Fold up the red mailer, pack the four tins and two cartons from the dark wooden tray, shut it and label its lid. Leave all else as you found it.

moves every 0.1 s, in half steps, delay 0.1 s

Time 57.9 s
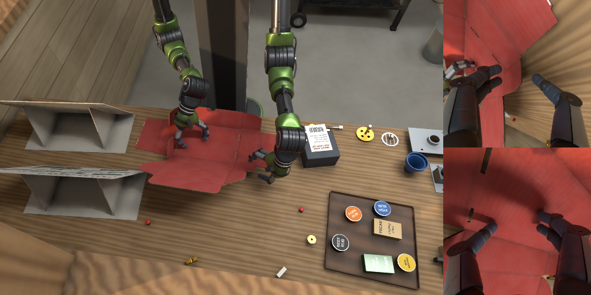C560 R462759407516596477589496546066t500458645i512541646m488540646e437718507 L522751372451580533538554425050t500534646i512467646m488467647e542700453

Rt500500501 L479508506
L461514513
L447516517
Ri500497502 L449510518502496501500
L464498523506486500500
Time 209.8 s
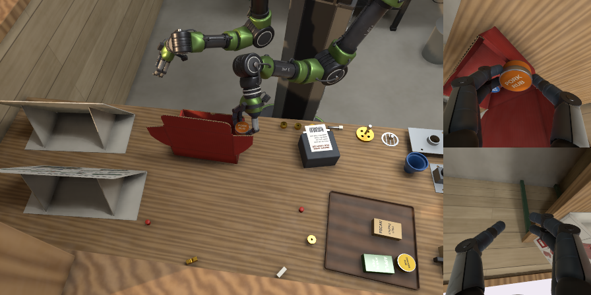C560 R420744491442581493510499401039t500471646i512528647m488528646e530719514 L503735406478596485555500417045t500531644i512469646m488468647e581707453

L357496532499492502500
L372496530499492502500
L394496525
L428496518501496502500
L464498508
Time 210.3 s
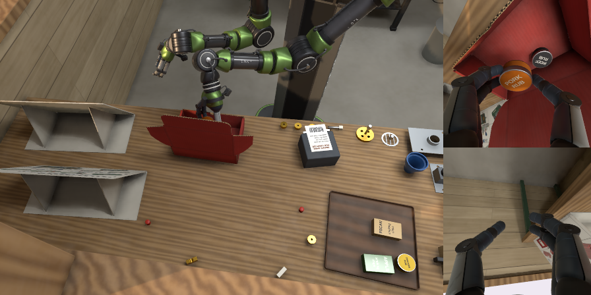C560 R420744491442581493511499401039t500471646i512528647m488528646e530719514 L473735413479596483560499420045t500531645i512469646m488468647e558690453

hold
L502498501499500502500
hold
hold
L502524501
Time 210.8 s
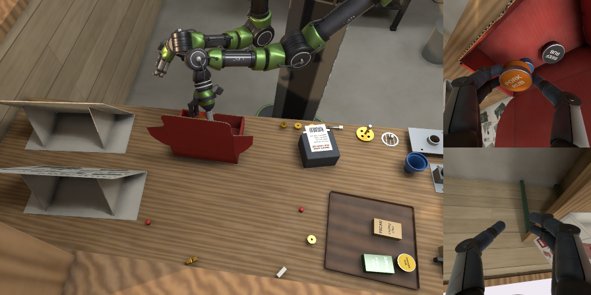C560 R420744491442581493511499401039t500471646i512528647m488528646e530719514 L470735413478596483561500420045t500531645i512469646m488468647e557689453

L502550501
L504572501
L504578501
L504576501
L504566501
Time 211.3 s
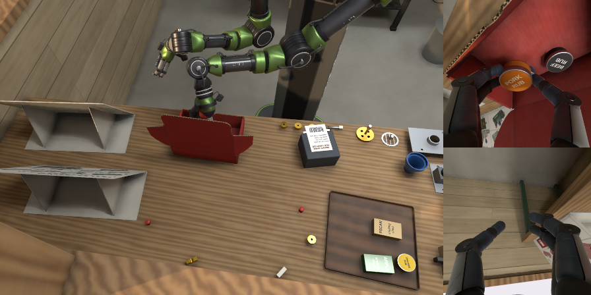C560 R420744491442581493511499401039t500471646i512528647m488528646e530719514 L470748413478596483561500420045t500531645i512469646m488468647e557689453

L502552501
L502536501
L504520501
hold
hold
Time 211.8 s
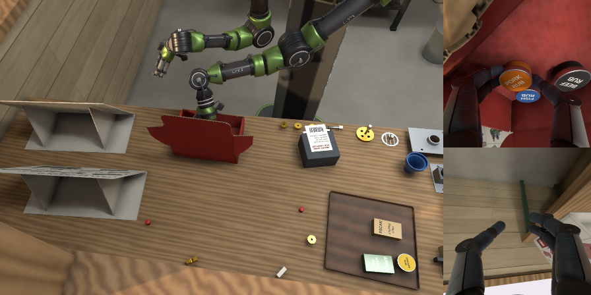C560 R420744491442581493511499401039t500471646i512528647m488528646e530719514 L470758413478596483561500420045t500531645i512469646m488468647e556688453

hold
Lt500482496i500516496m500517496
Lt500494499i500506499m500506499
Lt500501500i500499500m500499500
Lt500502500i500498500m500498500
Lt500502500i500497500m500497500
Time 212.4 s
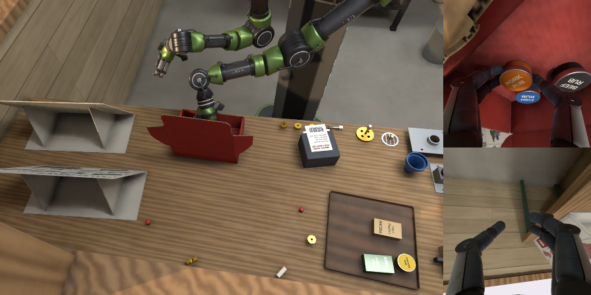C560 R420744491442581493511499401039t500471646i512528647m488528646e530719514 L470758413478596483561500420049t500533645i512468647m488466647e556688453

Lt500503500i500496500m500496500
Lm500497500
hold
L502494501t500502500
L502470501
L502442501
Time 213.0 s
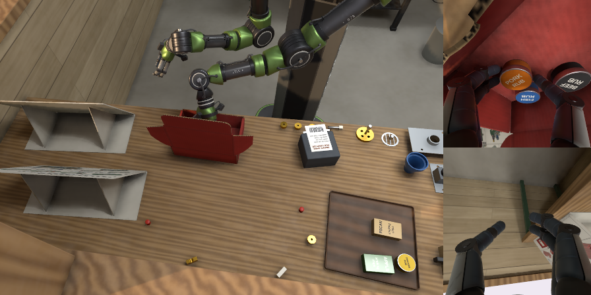C560 R420744491442581493511499401039t500471646i512528647m488528646e530719514 L470757413478596483561500420056t500536645i512464646m488463647e556688453

L504416501
L506406502
L508412500
L515428498500502500500t500501501
L533452493501504498500
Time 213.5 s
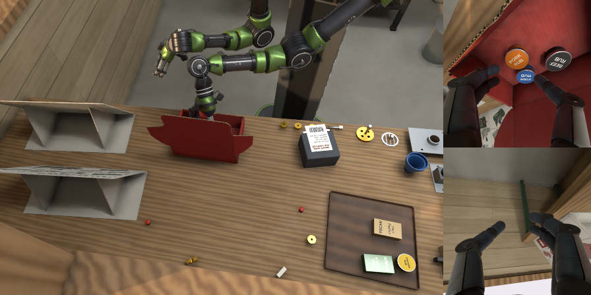C560 R420744491442581493511499401039t500471646i512528647m488528646e530719514 L471739413478596483560500420056t500537645i512464646m488463647e558690453

L556472488501506498500
L587488482501510498500
L613496478501514496500
L636500472501518496500
L649500470503520497500
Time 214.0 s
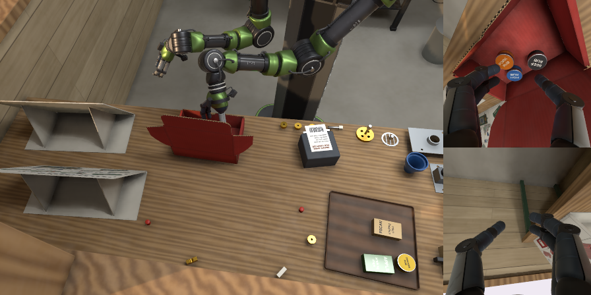C560 R420744491442581493511499401039t500471646i512528647m488528646e530719514 L487734410478597486554500416057t500538646i512464646m488463647e574704453

L655500470503520497500
L656498468502520494500
L654498467502518494500
L648500467502518494500
L631500467501516496500
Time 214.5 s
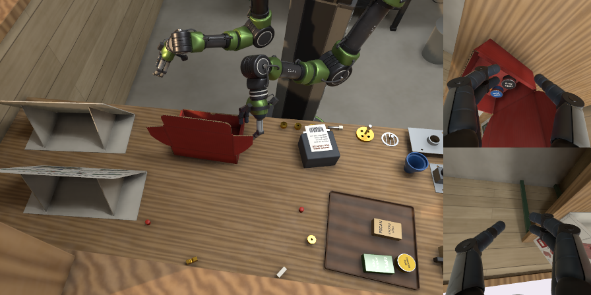C560 R420744491442581493511499401039t500471646i512528647m488528646e530719514 L522734403479597491541500409057t500538646i512464646m488463647e602715455

L612500461501512496500
L590500444499508498500
L575500424
L572500401
L575500383
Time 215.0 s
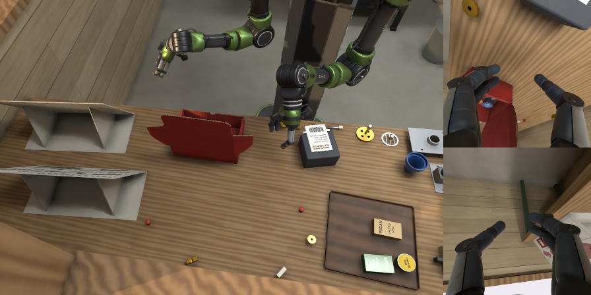C560 R420744491442581493511499401039t500471646i512528647m488528646e530719514 L544735390480598493533500406057t500538646i512464646m488463647e612718456

L588500376500498500500
L597500379
L605500381
L608502384498498499500
L609502387
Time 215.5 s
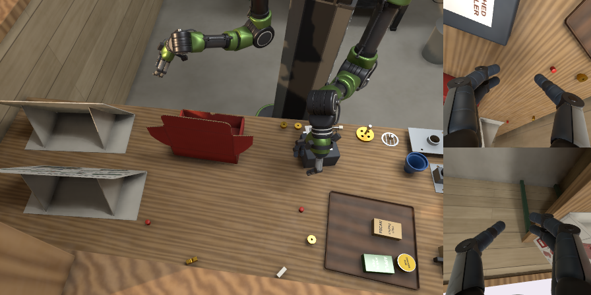C560 R420744491442581493511499401039t500471646i512528647m488528646e530719514 L565735363480598494534501406057t500538646i512464646m488463647e613716448

L609502387498496499500
L609502387
L609502387
L609502387498498499500
L609502387
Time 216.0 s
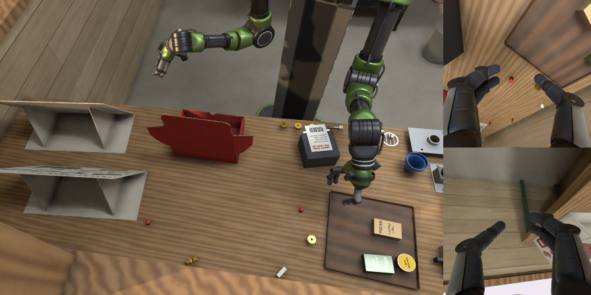C560 R420744491442581493511499401039t500471646i512528647m488528646e530719514 L590736337480598493535501406057t500538646i512464646m488463647e616713433

L609502387498498499500
L609502387498498499500
L609500387
L607500388498498499500
L598500396
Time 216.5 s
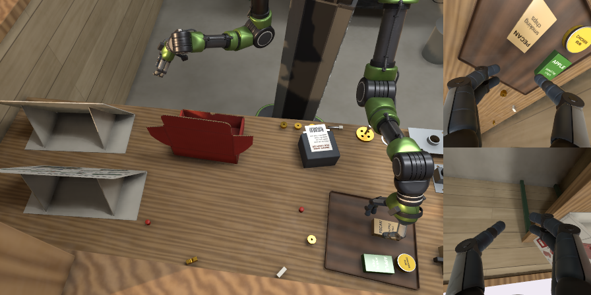C560 R420744491442581493511499401039t500471646i512528647m488528646e530719514 L615737311480598493536501407057t500538646i512464646m488463647e624703413

L588500408498496499500
L568504428
L549510450
L526526470
L513536485
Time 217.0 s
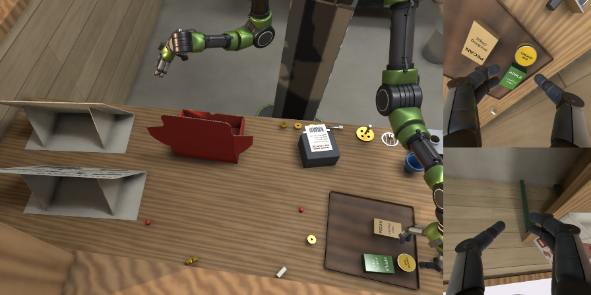C560 R420744491442581493511499401039t500471646i512528647m488528646e530719514 L632739294480598493538501408057t500538646i512464646m488463647e630692400

L503530497
hold
L499502502
hold
hold
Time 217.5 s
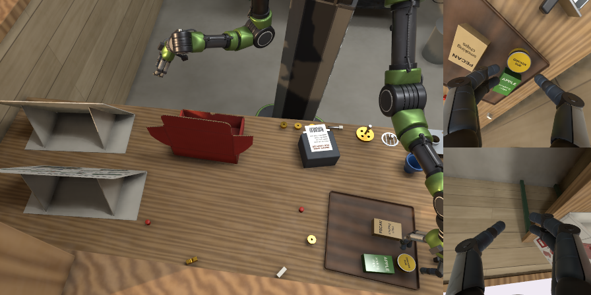C560 R420744491442581493511499401039t500471646i512528647m488528646e530719514 L633744293481598492538500408057t500538646i512464646m488463647e630692400

hold
hold
L499498504
L497498503
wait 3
L498520499t500504500i500495500m500496500
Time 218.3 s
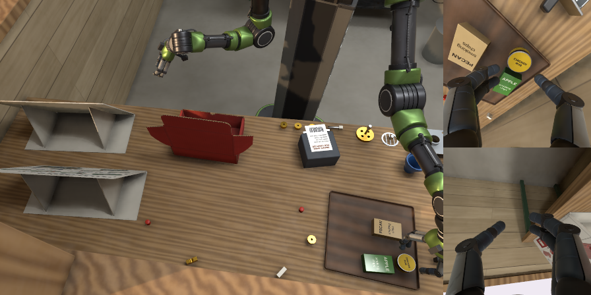C560 R420744491442581493511499401039t500471646i512528647m488528646e530719514 L633744293481598492538500408057t500538646i512464646m488463647e630692400

L497542497
L497556497
L499554498
L500548500
L499540502
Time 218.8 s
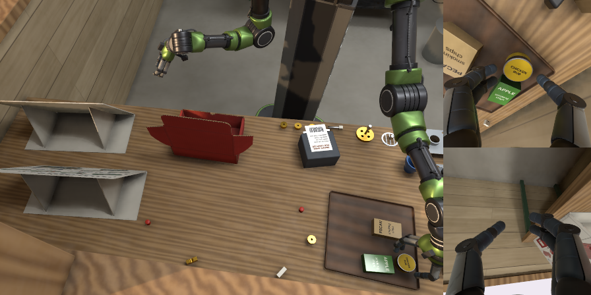C560 R420744491442581493511499401039t500471646i512528647m488528646e530719514 L632755292480598493538501408065t500542646i512459646m488459647e630690398

L499526502
hold
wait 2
Lt500496500i500504500m500504500
Lt500495500i500505500m500505500
Li500505500m500505500
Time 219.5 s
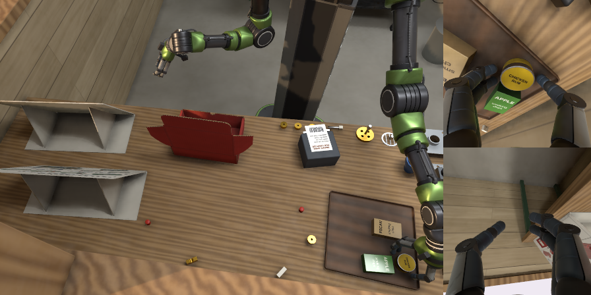C560 R420744491442581493511499401039t500471646i512528647m488528646e530719514 L632758291481598492538500408062t500540646i512461646m488461647e630690397

Lt500495500i500505500m500505500
Lt500495500i500505500m500505500
Lt500495500i500505500m500505500
Lt500494500i500505500m500505500
Lt500500499i500500501m500505500
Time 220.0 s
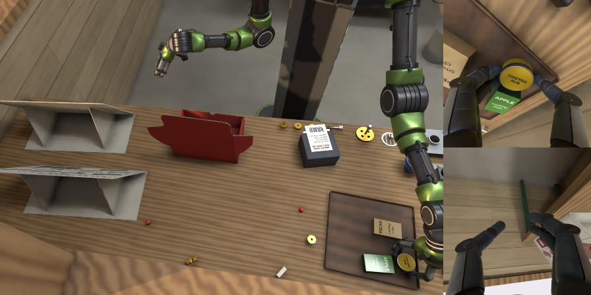C560 R420744491442581493511499401039t500471646i512528647m488528646e530719514 L632758291481598492538500408049t500534646i512467647m488468647e630690397

Lt500498500i500501500m500501500
Lt500489497i500508498m500507498
Lt500478494i500516496m500514496
Lt500473491i500520495m500520495
Lt500475492i500520495m500520495
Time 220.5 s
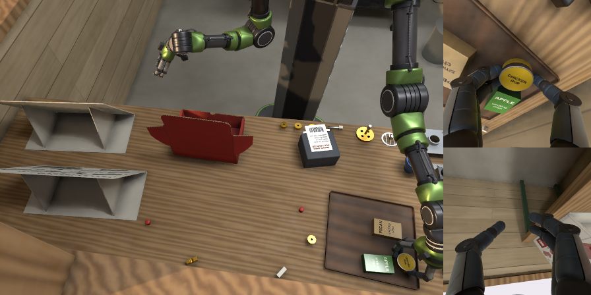C560 R420744491442581493511499401039t500471646i512528647m488528646e530719514 L632758291481598492538500408045t500531645i512468647m488470647e630690397

Li500521494
L501492502
L501468502
L501440502
L499414504
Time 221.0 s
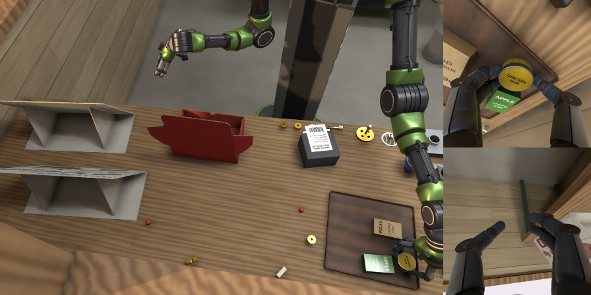C560 R420744491442581493511499401039t500471646i512528647m488528646e530719514 L632755291481598492538500408045t500531645i512468646m488470647e630690398

L495404509
L487412517
L475430526
L462452543
L449470560
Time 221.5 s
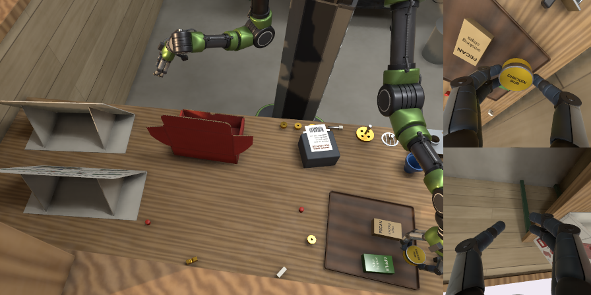C560 R420744491442581493511499401039t500471646i512528647m488528646e530719514 L629737294481598492538500408045t500531645i512468646m488470647e628694402

L430484579
L413492595
L401498608
L397500613500498500500
L396500617
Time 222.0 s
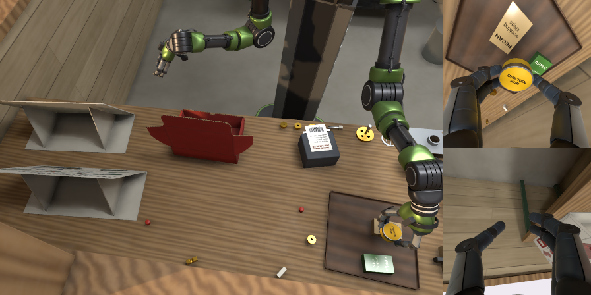C560 R420744491442581493510499401039t500471646i512528647m488528646e530719514 L611735313481598492538499408045t500531645i512468646m488470647e620707419

L396500617
L396500617
L394500614
L394500614502498501500
L394500614
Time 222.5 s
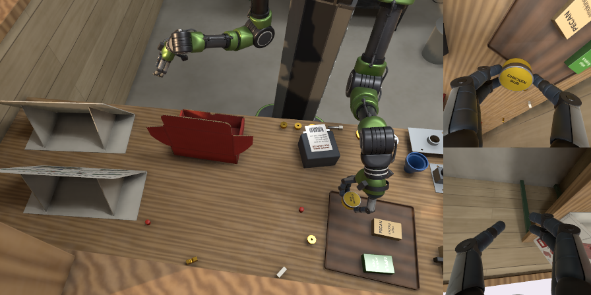C560 R420744491442581493510499401039t500471646i512528647m488528646e530719514 L587735339481598491539499408045t500531645i512468646m488470647e615714438

L396498615
L396498615
L396500615502500501500
L396500615
L402500619
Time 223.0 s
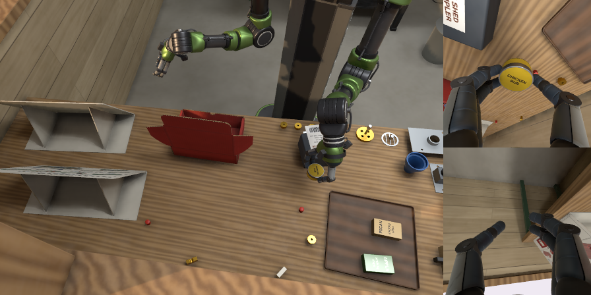C560 R420744491442581493510499401039t500471646i512528647m488528646e530719514 L563734364481598491540499409045t500531645i512468646m488470647e612717450

L407498622
L416500625502498501500
L422500621
L420500605502498501500
L413500587502496501500
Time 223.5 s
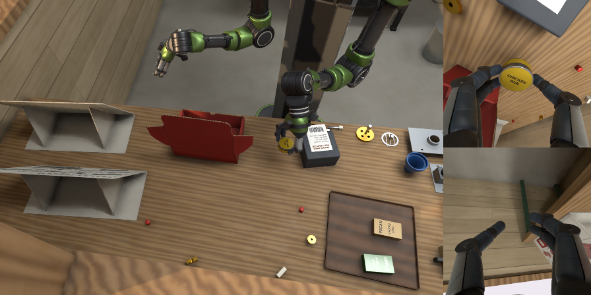C560 R420744491442581493510499401039t500471646i512528647m488528646e530719514 L543735391482598491541499409045t500531645i512468646m488470647e610717456

L395500564502494501500
L379500549502492501500
L364498541501492502500
L357496538501492502500
L358496534499492502500
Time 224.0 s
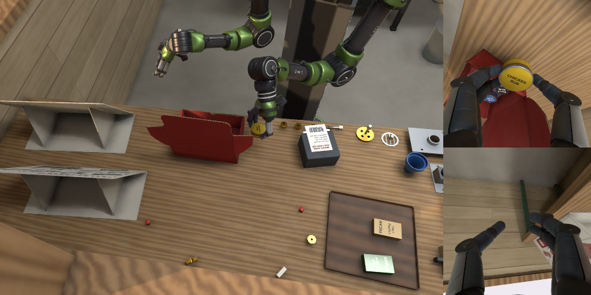C560 R420744491442581493511499401039t500471646i512528647m488528646e530719514 L517735404482598490546500411045t500531645i512468646m488470647e591712453

L367496533500490500500
L388496527500492500500
L412496521501494502500
L448498514
hold
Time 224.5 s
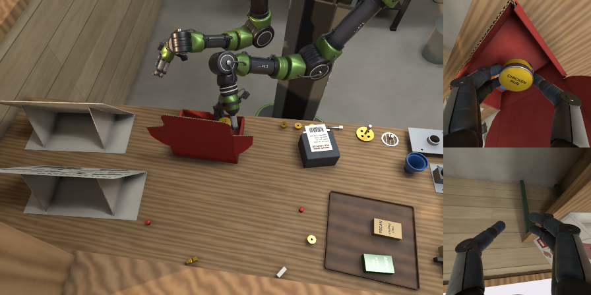C560 R420744491442581493511499401039t500471646i512528647m488528646e530719514 L490735410483598489552500414045t500531645i512468646m488470647e571701452

L498498501
hold
hold
hold
hold
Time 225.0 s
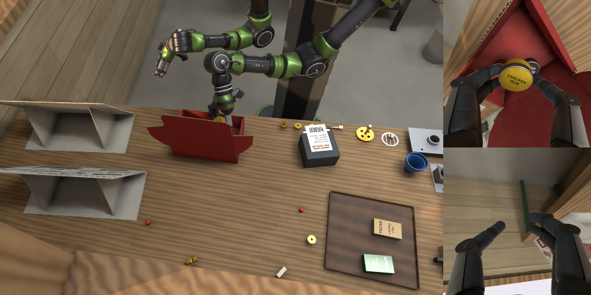C560 R420744491442581493511499401039t500471646i512528647m488528646e530719514 L488735410482598489552500414045t500531645i512468646m488470647e571701452

hold
L506498500t500476493i500521494m500521494
hold
hold
hold
hold
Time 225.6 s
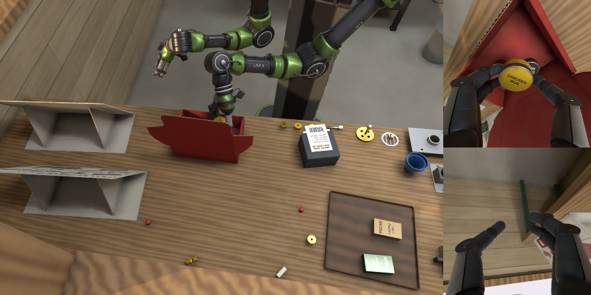C560 R420744491442581493511499401039t500471646i512528647m488528646e530719514 L488735410482598489552500414045t500531645i512468646m488470647e571701452

L502524501
L502552501
L504574501
L504580501
L504576501
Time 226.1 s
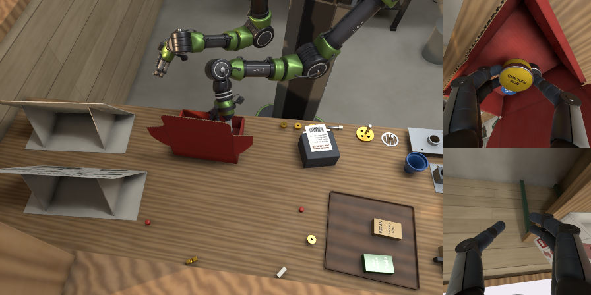C560 R420744491442581493511499401039t500471646i512528647m488528646e530719514 L488746410482598490552500415045t500531645i512468646m488470647e573702452

L504568501
L502552501
L502538501
L502520501
hold
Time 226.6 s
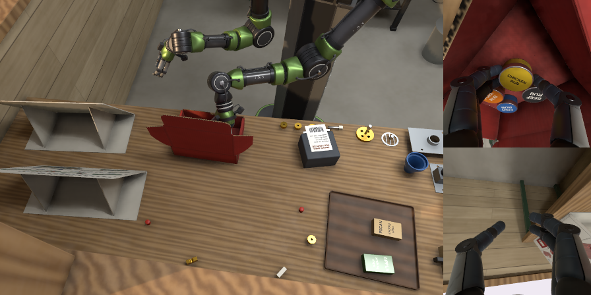C560 R420744491442581493511499401039t500471646i512528647m488528646e530719514 L488758410482598489552500415045t500531645i512468646m488470647e573703452

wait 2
Lt500482496i500516496m500516496
Lt500494499i500506499m500505499
Lt500501500i500499500m500499500
Lt500502500i500498500m500498500
Lt500502500i500497500m500497500
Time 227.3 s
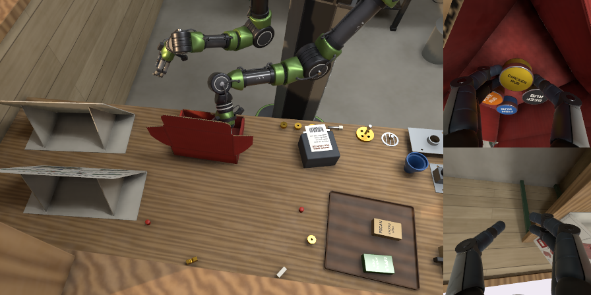C560 R420744491442581493511499401039t500471646i512528647m488528646e530719514 L488758410482598489552500414048t500533645i512467646m488468647e573703453

Lt500503500i500496500m500496500
hold
Li500499500m500497500
L504494501
L502470501t500501500
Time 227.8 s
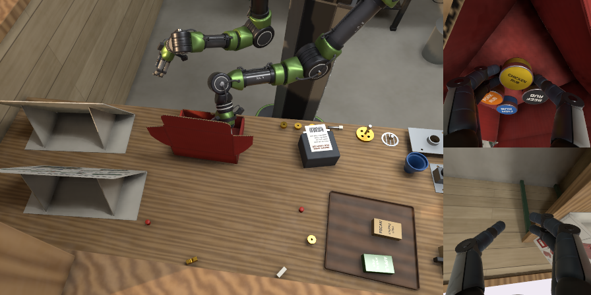C560 R420744491442581493511499401039t500471646i512528647m488528646e530719514 L488758410482598489552500414055t500536645i512464646m488464647e573703452

L502442501
L502416501t500501500
L504406501
L508412500
L517426499498500499500
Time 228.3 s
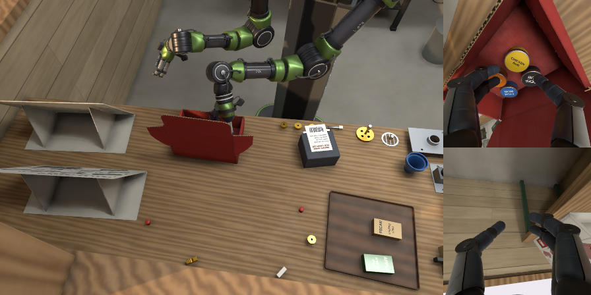C560 R420744491442581493511499401039t500471646i512528647m488528646e530719514 L489741410481598489552500414056t500537645i512464646m488464647e572702452

L537452495498498501500
L558474488496498505500
L589490481496496507500
L616496475493496508500
L640498471492496512500
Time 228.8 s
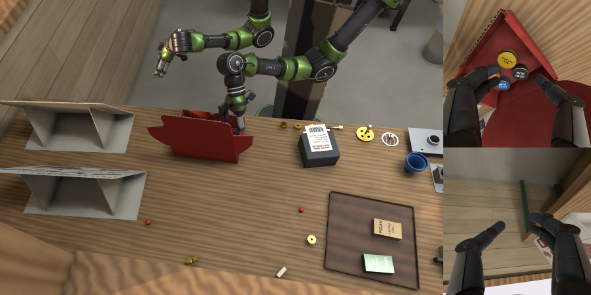C560 R420744491442581493511499401039t500471646i512528647m488528646e530719514 L503735407478597486553500415056t500537645i512464646m488464647e584709453

L650500466492496512500
L649500462492494512500
L640500452493490510500
L624500435494486507500
L609502416494480505500
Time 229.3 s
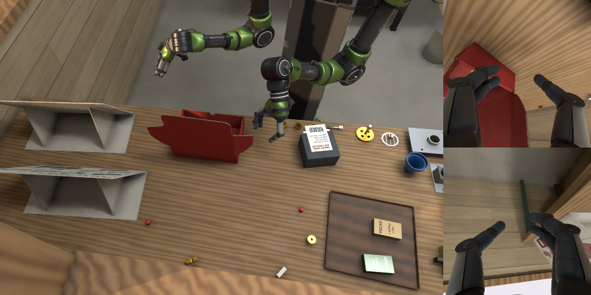C560 R420744491442581493511499401039t500471646i512528647m488528646e530719514 L535735397470593479558501419056t500537645i512464646m488464647e611718459

L599502394498476501500
L593502380498472499500
L591502373498470499500
L589502370498468499500
L592502369498468499500
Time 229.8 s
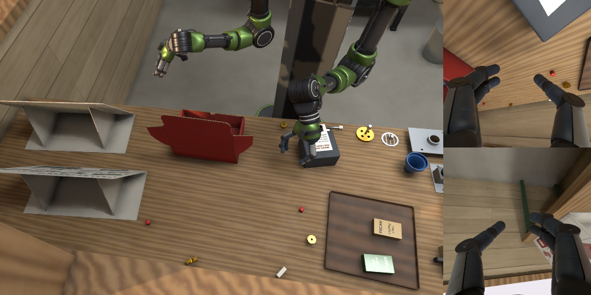C560 R420744491442581493511499401039t500471646i512528647m488528646e530719514 L556735370474593473574501433056t500537645i512464646m488464647e613718454

L592502369499468498500
L590502368499468498500
L590502368498468499500
L590500368498468499500
L590500368498468499500
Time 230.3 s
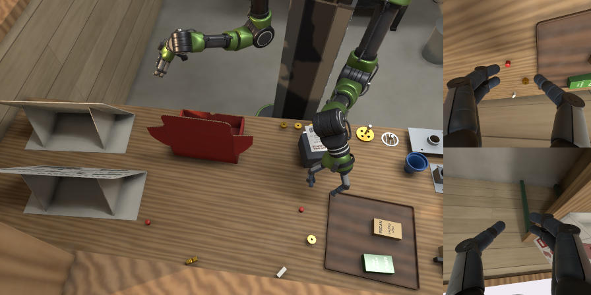C560 R420744491442581493511499401039t500471646i512528647m488528646e530719514 L577736341482593467588501452056t500537645i512464646m488464647e610714439

L590500366498468499500
L590502366500468500500
L590500368500468500500
L587500370498470499500
L583498379498472499500
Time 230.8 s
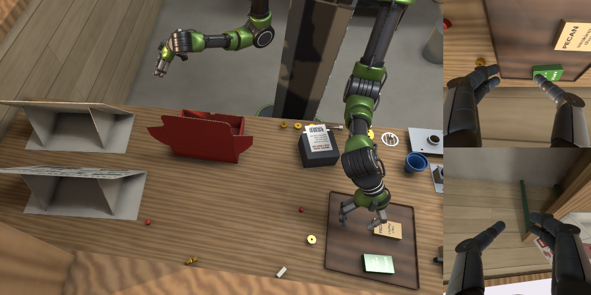C560 R420744491442581493511499401039t500471646i512528647m488528646e530719514 L598737311490593464597501475056t500537645i512464646m488464647e610704416

L575498391499474498500
L558500413499478498500
L542506437498484499500
L524522463498490499500
L512536481
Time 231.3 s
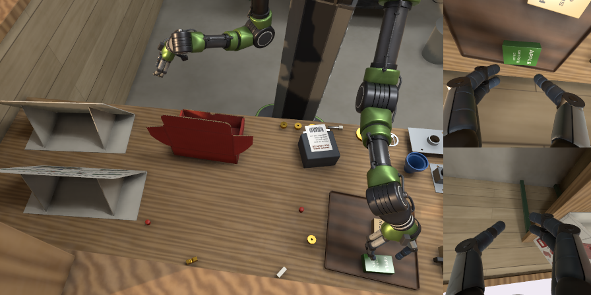C560 R420744491442581493511499401039t500471646i512528647m488528646e530719514 L611739292496593463599500490056t500537645i512464646m488464647e612691400

L504530495
hold
hold
hold
hold
hold
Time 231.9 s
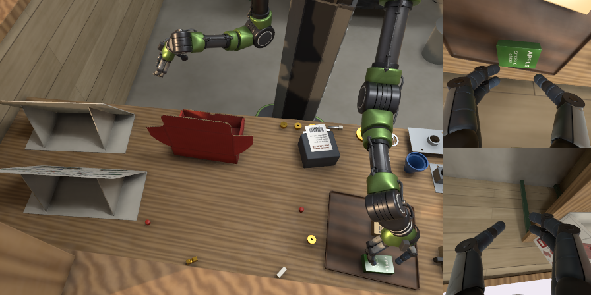C560 R420744491442581493511499401039t500471646i512528647m488528646e530719514 L611743291497593463600500490056t500537645i512464646m488464647e612690399

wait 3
L499508502t500509500i500492500m500492500
L499520504500498500500t500517500i500483500m500483500
L501532504t500521500i500479500m500479500
L501540504500496500500
L501544504t500508500
